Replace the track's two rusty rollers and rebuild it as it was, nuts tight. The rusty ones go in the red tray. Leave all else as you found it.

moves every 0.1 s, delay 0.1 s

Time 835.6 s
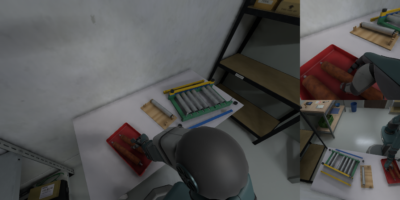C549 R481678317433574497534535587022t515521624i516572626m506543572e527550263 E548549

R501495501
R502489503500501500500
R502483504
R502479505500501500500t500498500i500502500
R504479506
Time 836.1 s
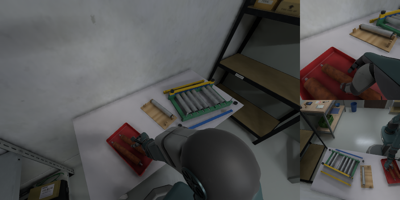C549 R481674318433574497535535587022t515521624i516572626m506544574e529548261 E548549

R506482508500501500500
R512488517502503499500
R518494526503504499500
R524496534504505499500
R528496539505505498500
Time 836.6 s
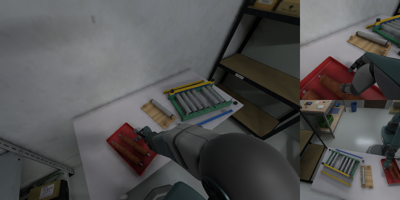C549 R486667326434575502539532586025t515519624i516574626m506544574e534545258 E548549

R531496542505505498500
R531496542505505498500
R531495542505505498500
R532496542505504497500
R532496542505504497500
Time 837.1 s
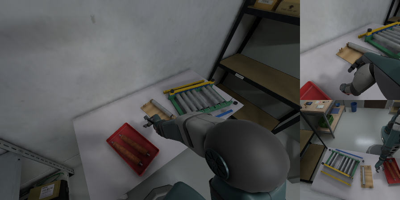C549 R501665347437576514547524585025t515519624i516574626m506544574e539548266 E548549

R532496542505504497500
R531495542505504497500
R531495542505503497500
R531496541505503497500
R529497538505502497500
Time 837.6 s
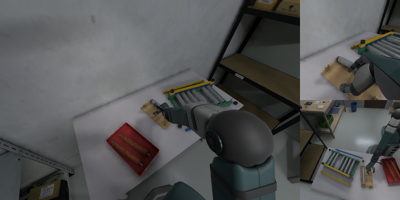C549 R516662370442578524553514583025t515519624i516574626m506544574e545553275 E548549

R524503531504502497500
R518510522503501498500
R511514512
R505513505
R502507501
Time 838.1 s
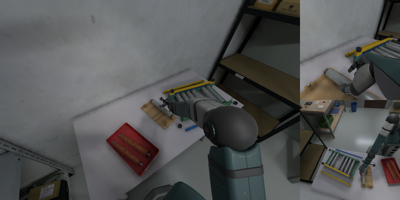C549 R526665385446579530556507583025t515519624i516574626m506544574e548561282 E548549

hold
R501500499500500500500
hold
hold
R500503500
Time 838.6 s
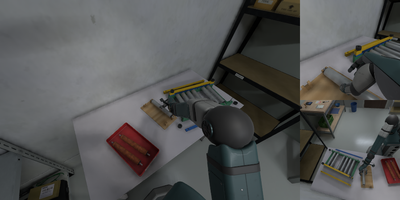C549 R527667385447579530556507582025t515519624i516574626m506544574e548562284 E548549

R500506500
R500510499
R500512499
R500513499
R500513499
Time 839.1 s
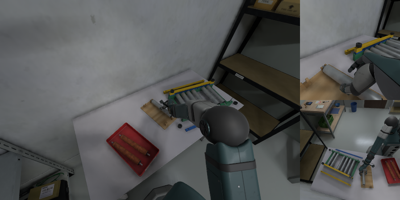C549 R527672385446579530556507582025t515519624i516574626m506544574e548564285 E548549

R500511499
R500508499
R500504500
hold
hold
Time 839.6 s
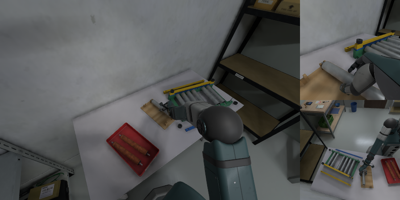C549 R527676385446579530556507582025t515519624i516574626m506544574e548567287 E548549

Rt500505500i500495500
hold
Ri500495500
Rt500504500i500494499
Rt500499500
Rt500502500
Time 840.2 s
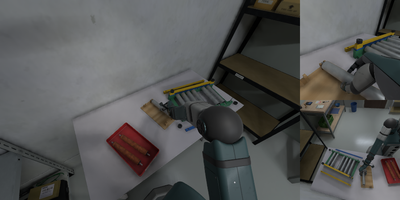C549 R527676385446579530556507582018t515524624i516569626m506544574e548567288 E548549

Rt501511498i501489498m500500498
Rt501519495i502483495m500500497
Rt501520494i502482494m500500497
Rt501521494i502480494m500500497
R500500499i503480494m500500497
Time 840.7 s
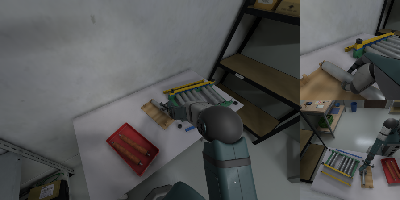C549 R527676385446579530556507582015t516525624i515567625m506544571e548567287 E548549

Rm500500497
Rm500500497
R500499500
R500496500m500500497
R500490500
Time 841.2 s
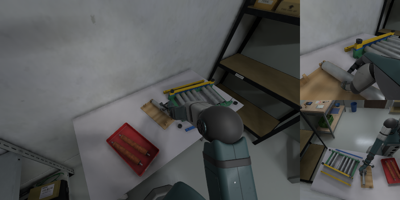C549 R527676384446579530556507582015t516525624i516567625m506544567e548567287 E548549

R499478500m500500497
R499467500
R500457500
R502451500
R508453501500501500500
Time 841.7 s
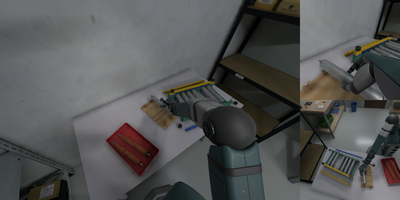C549 R527664384446579530556507582015t514526624i516566625m506544563e549560281 E548549

R516461503500502500500
R528473507499504499500
R539483509499505499500
R547492510499507498500t505520495m500501500
R551497511499507498500
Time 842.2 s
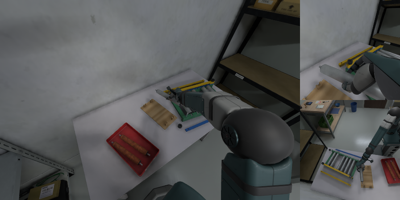C549 R538646387449580532561507579015t513526624i516566625m506544563e553552274 E548549

R554499512499507498500
R555499512499507498500
R555499511498507498500
R555499511498507499500
R555499511499507499500
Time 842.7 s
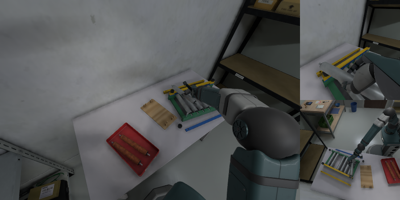C549 R566646394456582536571507571015t514526624i516566625m506545563e562556278 E548549

R555499512499507498500
R555498511499506498500
R555499511498506498500
R555499511498506499500t505520494
R553500511499506499500
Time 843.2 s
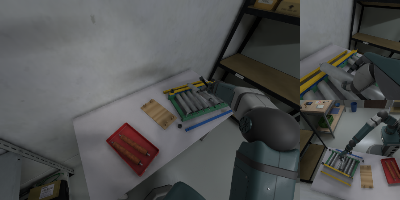C549 R594646400463585538579507562015t514526624i516566625m506545563e573563283 E548549

R546505509499505499500
R537511507499503499500
R525519505500502499500
R515524503
R508521500500501500500
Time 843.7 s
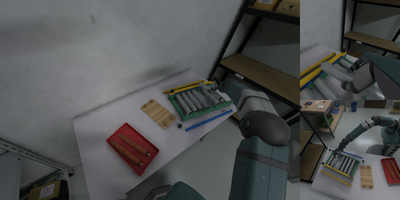C549 R615651406467586538583507555015t516526624i516567626m506545563e581575289 E548549

R503513499
R500505499
hold
hold
hold
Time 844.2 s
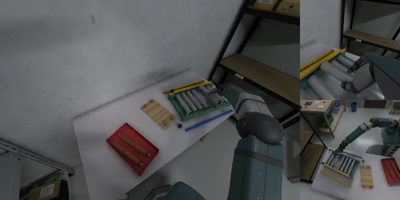C549 R617658406467586539583507555015t516526624i516567626m506545563e583579290 E548549

hold
hold
hold
R501499499
hold
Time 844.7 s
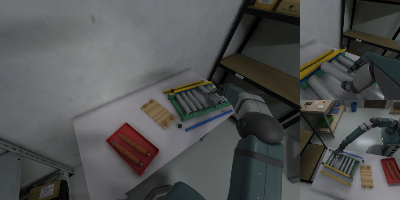C549 R617658406467586539583507555015t516526624i516567626m506545563e583579290 E548549

hold
hold
R500498497
R501499495500501501500
R501499493500502501500
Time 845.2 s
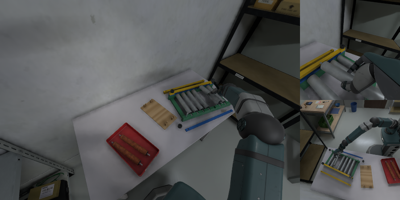C549 R617658405467586539584507554015t516526624i516567626m506545563e583578290 E548549

R501499494500502501500
R501499496
hold
R500499499499500500500
hold
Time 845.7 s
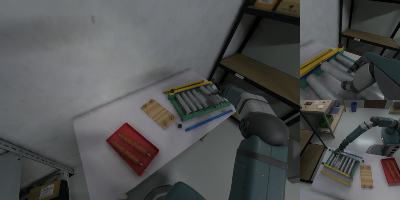C549 R618658403467586539585508553015t516526624i516567626m506545563e583577289 E548549

hold
R500500500500501501500
R500503501499501502500
R500506502498502502500
R500509502497502503500
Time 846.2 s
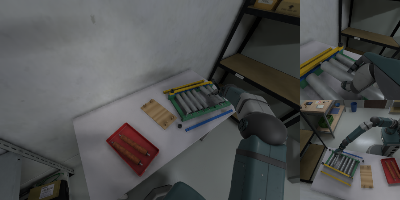C549 R618659403466586538585511552015t516526624i516567626m506545563e583577290 E548549

R500513502497503504500
R500514504497503504500
R499513504
R499511503499501501500
R499508502
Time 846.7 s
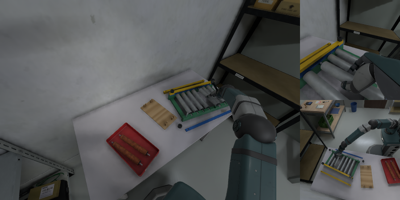C549 R617666405462586535586518548015t516526624i516567626m506545563e584584293 E548549

R499505501
hold
R500499500
hold
R500499500500500500500
R500499500
R500499501
